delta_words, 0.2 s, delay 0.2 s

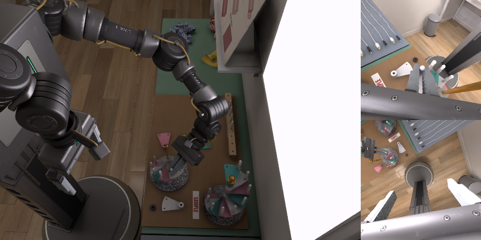R -209 565 278, 0 100 0, -29 0 -96, 110. L -37 972 451, -60 62 -51, -65 0 76, 8. Base. Camera 1140, -1 82 57, 100 1 0

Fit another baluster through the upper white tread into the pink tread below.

L right 0 open 16 B500500500
